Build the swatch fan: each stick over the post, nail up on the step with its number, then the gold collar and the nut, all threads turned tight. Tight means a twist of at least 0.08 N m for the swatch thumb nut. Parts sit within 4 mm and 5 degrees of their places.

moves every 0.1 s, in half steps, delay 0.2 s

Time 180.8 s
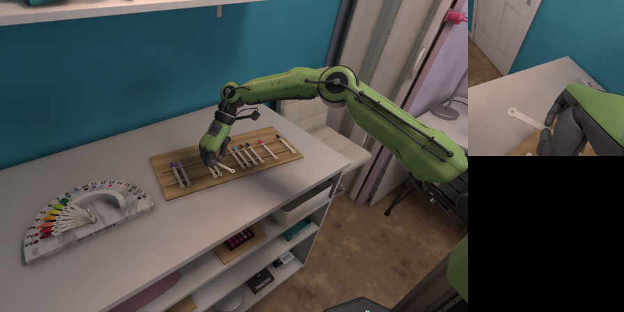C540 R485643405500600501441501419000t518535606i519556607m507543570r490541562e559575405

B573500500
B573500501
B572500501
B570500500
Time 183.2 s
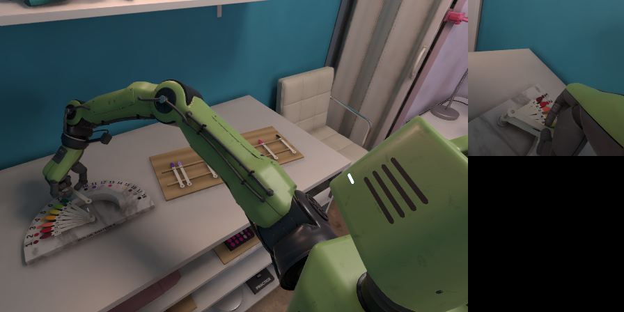C540 R397645372500600501441501419000t518535606i519556608m507543570r490541562e474574377

R499506498500502500500
R499506498500502500500
R498506496
R499506498
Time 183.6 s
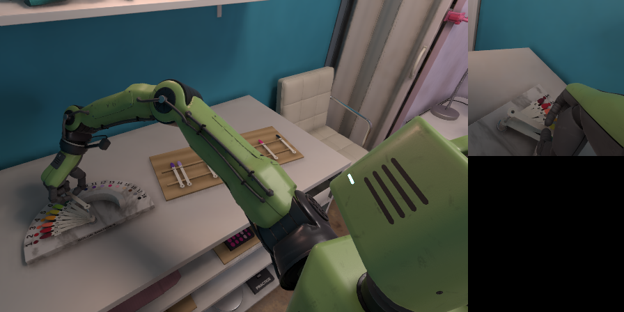C540 R396647371500600501440501420000t518535606i519556608m507543570r490541562e474574377

R500506500500502500500
R500506500
R500506500
hold
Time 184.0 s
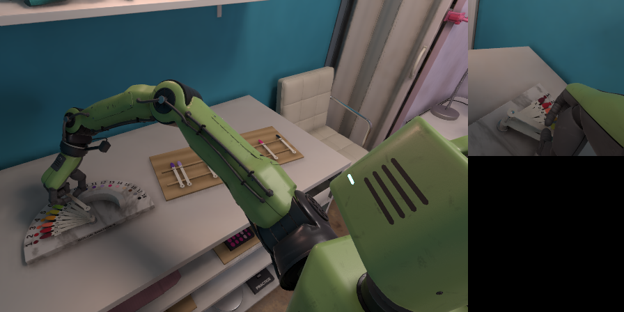C540 R396648371500600501439501421000t518535606i519556608m507543570r490541562e474574377

hold
R500500500500500500500
hold
R500502500
R501510502500504500500
R504522503500508500500
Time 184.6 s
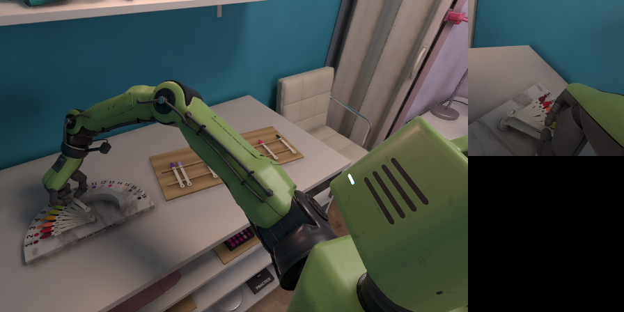C540 R396649371500600502439501421000t518535606i519556608m507543570r490541562e474575377

R504528505497510499500
R504528505497510499500
R502524504500508500500
R501518502500508500500
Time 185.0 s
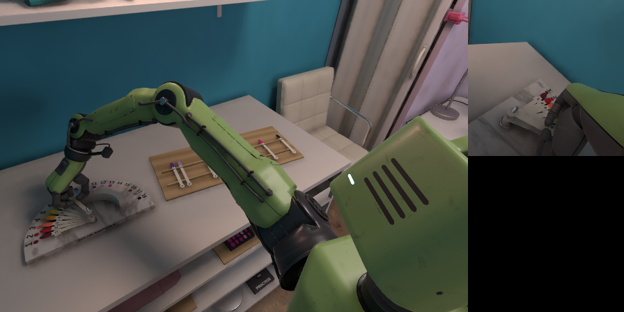C540 R397654372500600501435501424000t518535606i519556608m507543570r490541562e475577379

R500510500
hold
R500500500
hold
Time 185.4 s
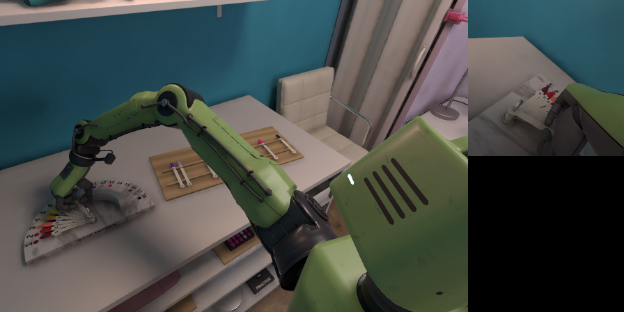C540 R397657372501600501431501427000t517535606i519556608m507543570r490541562e475577379

Rt500501500
hold
Rt500499500i500501500
Rt500497500i500503500
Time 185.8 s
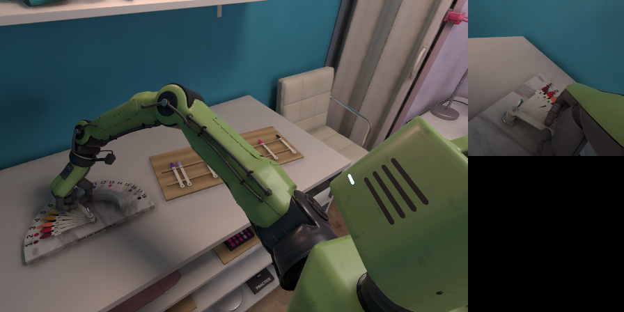C540 R397657372501600501431501427000t517535606i519556608m507543570r490541562e475577379

Rt500496500i499504500
Rt500498500i499505500m500500502r500500502
Rt500499500r500499502
Rm500500502r500499503
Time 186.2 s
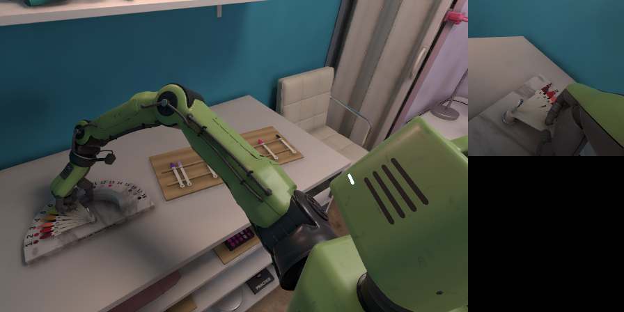C540 R397657372501600501431501427004t517532606i518560608m507543570r490541562e475577379

Rm500500502
hold
Rm500501502
R500494500
R500488500499498498500
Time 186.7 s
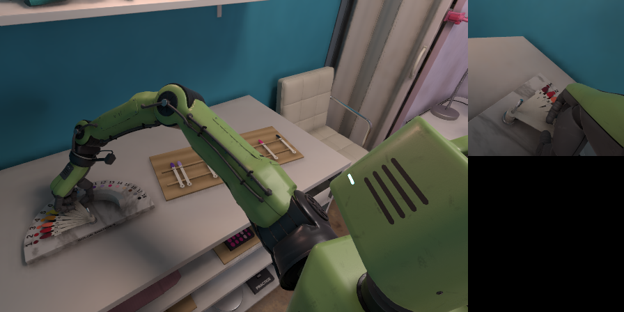C540 R397657372501600501431501427006t517532606i518562608m507543573r490540566e475577379

R500472500497494499500
R497456504495494498500
R492444526493508499500e505494502
R486446553494522501500
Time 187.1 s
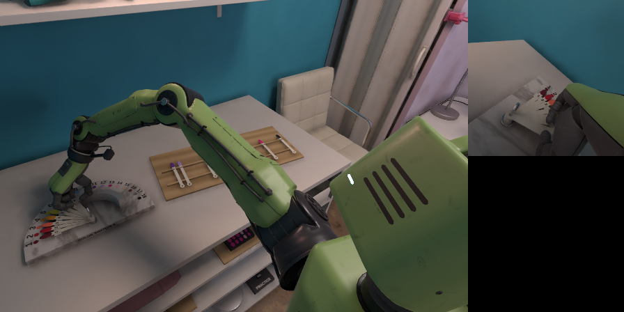C540 R397653372501600499433500425006t517532606i518562608m507544574r490540566e475577379

R490472571496530500500
R499506576496534497500
R500516578498536496500
R500510578499536498500
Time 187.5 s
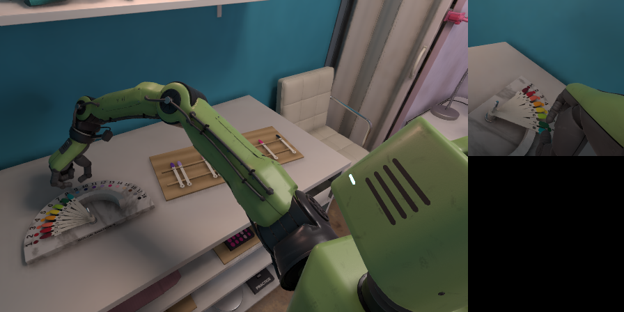C540 R395645386501600494420498440006t517532606i518562608m507544574r490540566e476578381

R503506576500534500500
R505508571500532500500
R504506545502520499500
R501502515502508499500
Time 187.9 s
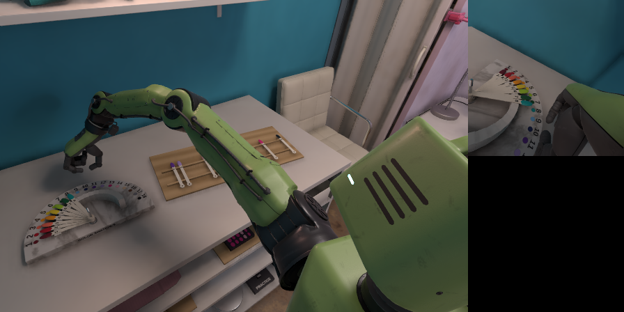C540 R396647402501600493408498462006t517532606i518562608m507544574r490540566e478583384

hold
hold
hold
R500500500500500500500 B496500500
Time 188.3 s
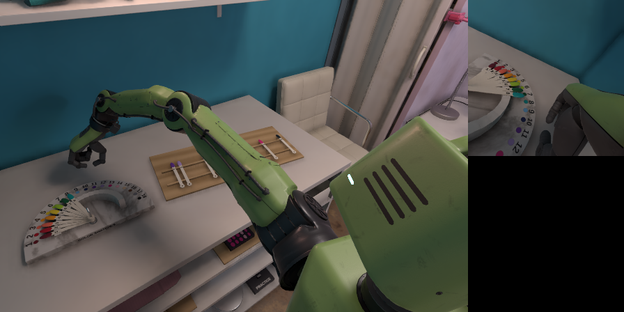C540 R395648404501600493406499465006t517532606i518562608m507544574r490540566e478584384

B488500500
B479500500
B471500500
B463500500
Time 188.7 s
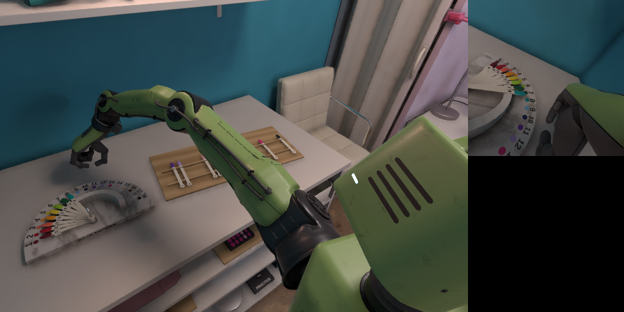C540 R399648405501600493406499465006t517532606i518562608m507544574r490540566e482584385

B456500500
B449500500
B443500500
B439500500
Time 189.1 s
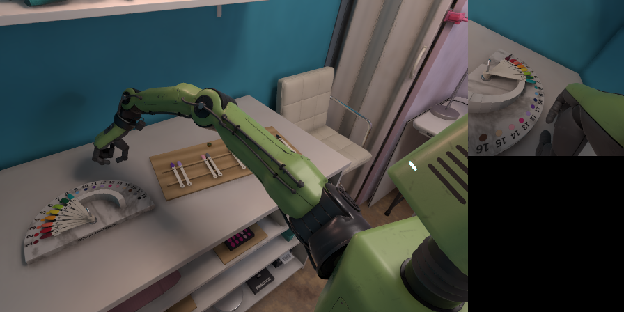C540 R417648411501600493406499465006t517532606i518562608m507544574r490540566e499584391

B435500500
B431500500
B429500500
B428500500
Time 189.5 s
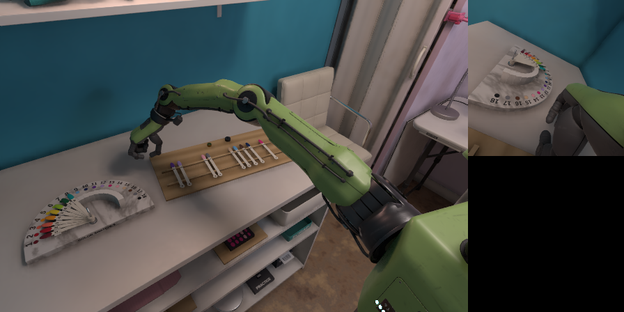C540 R443648419501600493406499465006t517532606i518562608m507544574r490540566e525584399

B428500500
B428500500
B430500500
B434500500
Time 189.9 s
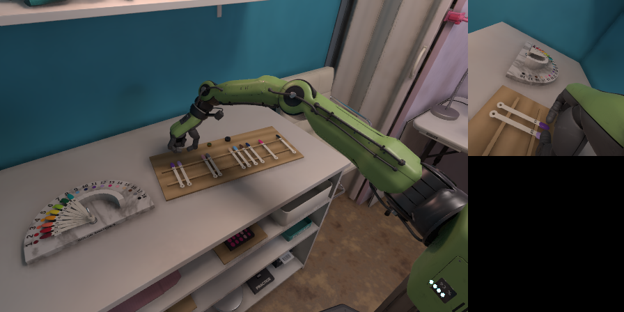C540 R472648429501600493406499465006t517532606i518562608m507544574r490540566e554584409

B439500501
B444500501
B449500500
B455500500
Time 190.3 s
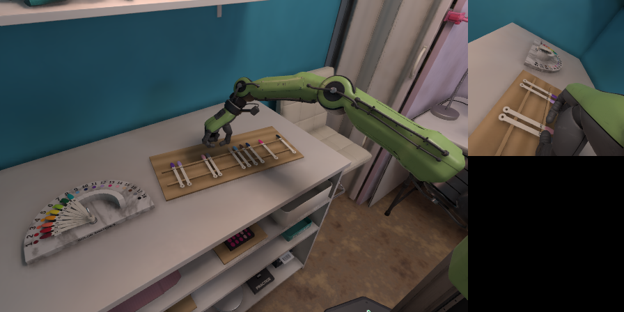C540 R498648437501600493406498465006t517532606i518562608m507544574r490540566e580584417

B463500500
B471500500
B479500500
B488500500
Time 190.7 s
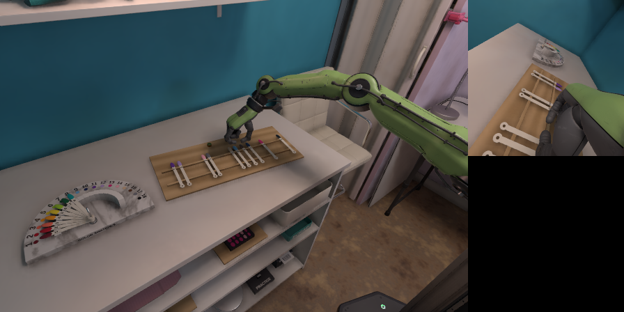C540 R512647442501600493406498465006t517532606i518562608m507544574r490540566e593584421

hold
hold
R488534497505508502500 B500500500
R485562496509514505500
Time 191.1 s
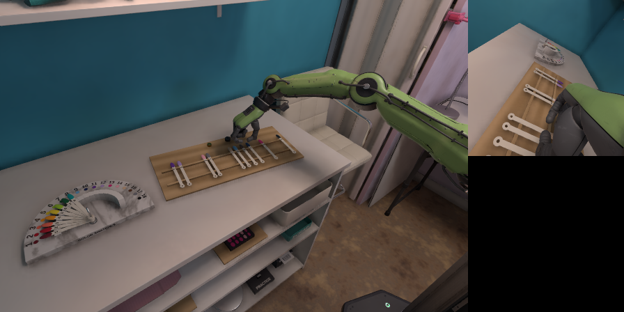C540 R516648443501600493406498465006t517532606i518562608m507544574r490540566e598584423

R492564497509514505500
R497548499506510504500
R500534500505508502500
R500524500503508501500
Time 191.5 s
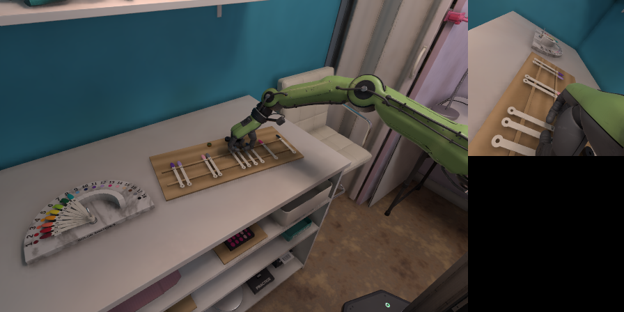C540 R514660443498600499404498473006t517532606i518562608m507544574r490540566e598586424

R500516500
R500512500500504500500t500498500i500502500
R497506499500504500500
R497506499500504500500t500496500i499504501
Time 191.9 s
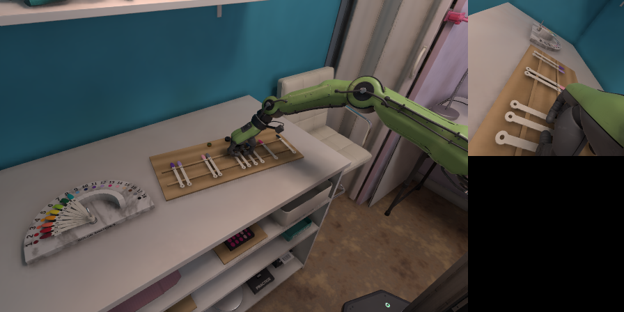C540 R514663443497600500403497478006t517532606i518562607m507544574r490540566e598587424

R495504498i499505501
R496504497500502500500i499505502
R497502499
R500498500499498498500
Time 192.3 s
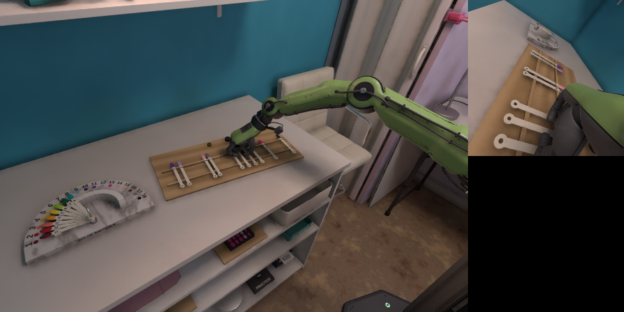C540 R513664443497600500402497480012t517528606i518565606m507544574r490540566e598586423

R500494500i499503502
R500494500500496500500t500502500i500499501
R502494499500496500500t500501500i500498499m500500499r500500499
R504496500t500501500m500500498r500500498
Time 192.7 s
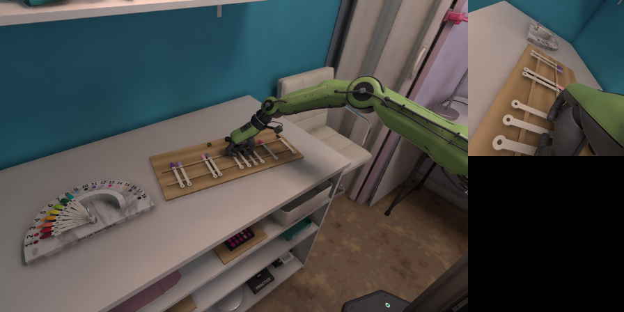C540 R513663443497600500402497479013t517528606i517568608m507544574r490540566e598586423

R503498501500498500500t500502501i500496500m499500500r500500501
R503500501500498500500t500501500i500499500m499500500r500500501
R502500499500498500500i500499500m500500499r500500499
R502498499t500499500i500499500m500500501r500500501
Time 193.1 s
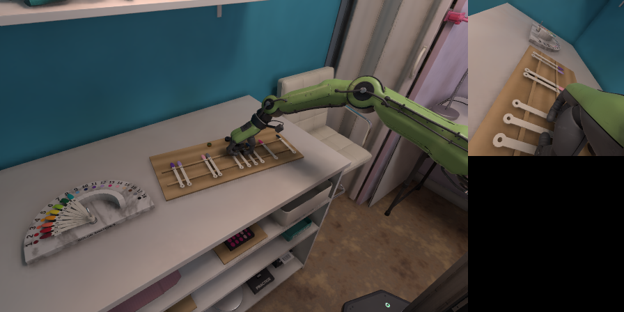C540 R514662443497600500403497477009t517530607i518564608m506544573r490540566e598586424

Rt500500499i500498500m500499500r500500499
Rt500502500m500500501r500500501
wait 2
R502506499i500498500r500500499
R502512499500502500500m500500498r500500498
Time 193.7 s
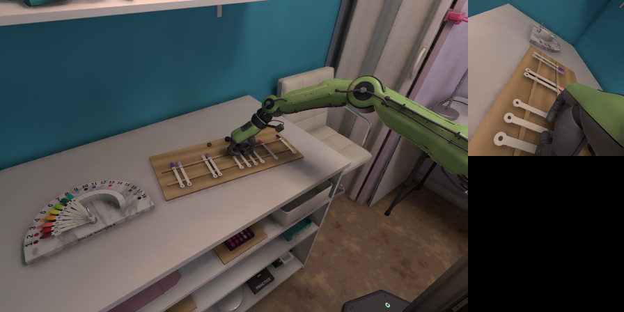C540 R514662443497600500403497476007t518531606i518563608m506544574r490540566e599586424

R502510499m500500501r500500501
Ri500501500m500500501
R500502500500500500500i500501500
hold
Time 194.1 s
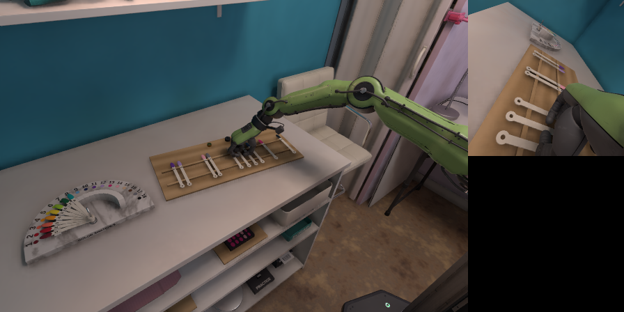C540 R514664443497600500403497477005t517532606i518561608m506543573r490540565e599587424

Rt500499501
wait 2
R500504500t500503501i500496500
Rt500504500i500495500
R500504500500500500500t500504500i501495500
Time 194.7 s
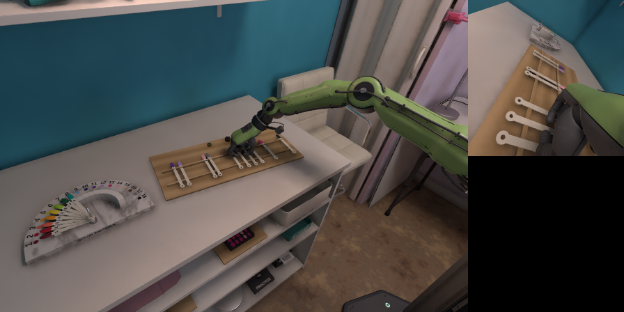C540 R514664443497600500403497478005t517533606i518562608m506544574r490540566e599587424

Ri501495500
Ri501495500
Rt500498499i500499499r500500499
Rm500500498r500500498
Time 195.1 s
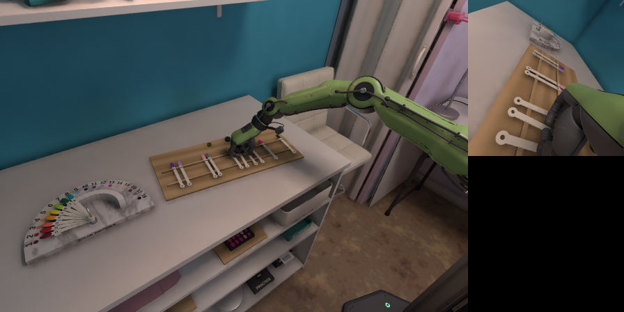C540 R514664443497600500403497478000t517536606i519557609m506544574r490540566e598587424

Rt500500499i500498499m500500497r500500497
Rt500502500
Rm500500498r500501498
hold
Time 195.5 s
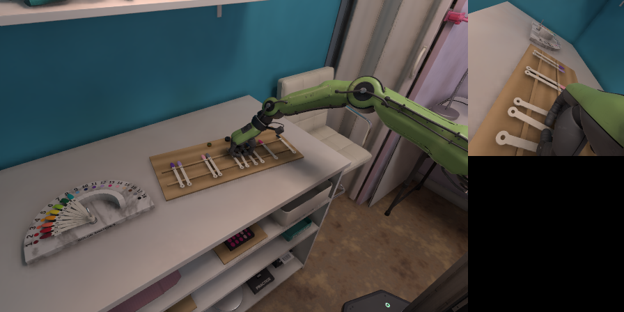C540 R514664443497600500403497478000t517535606i519556608m506544572r490540564e599587424

R500498500
R500494500499498498500
R500486500497496499500
R500478500497494499500
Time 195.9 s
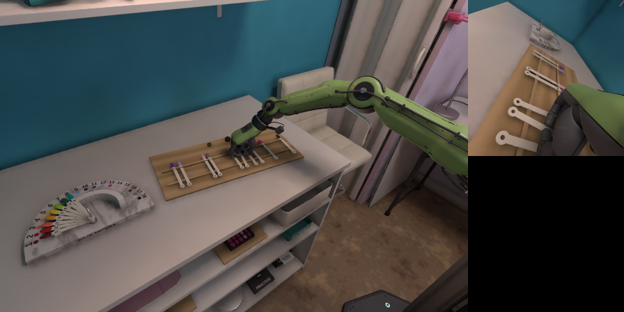C540 R514663443498600500403498477000t517535606i519555608m506544571r490541563e598587424

R500472500497494499500
R499470498497494499500
R499480498
hold
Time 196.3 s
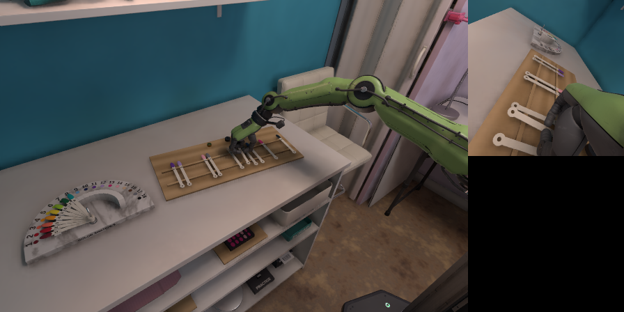C540 R514658443498600498404498473000t517535606i519555608m506544570r490541563e598586423

R500498500500500500500
hold
R500498496500498500500
R493488472503486496500
R487476446504476494500
R483470433505470493500
